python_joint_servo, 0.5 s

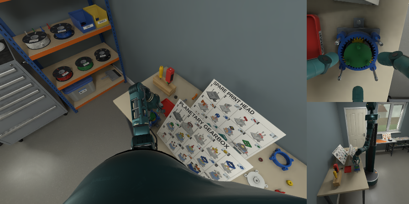R joints 5 26 77 -39 -97 -102, 527 -105 112, 1 2 -100, 0 100 2, 66, tips 0 -41 153, 36 21 152, -36 21 153. Torso joints 822. Base. Camera 100 -17 856, 55 -13 -82, -23 -97 0
arm.servo_j([0.086, 0.462, 1.344, -0.685, -1.691, -1.778])
arm.gripper.move(0.066)
arm.move_thumb(0.000, -0.041, 0.153)
arm.move_index(0.036, 0.021, 0.152)
arm.move_middle(-0.036, 0.021, 0.153)
torso.move(0.822)
base.move(0.000, 0.000, 0.000)

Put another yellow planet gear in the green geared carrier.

arm.servo_j([0.134, 0.512, 1.465, -0.748, -1.773, -1.894])
arm.gripper.move(0.104)
arm.move_thumb(0.000, -0.060, 0.153)
arm.move_index(0.053, 0.030, 0.153)
arm.move_middle(-0.052, 0.030, 0.153)
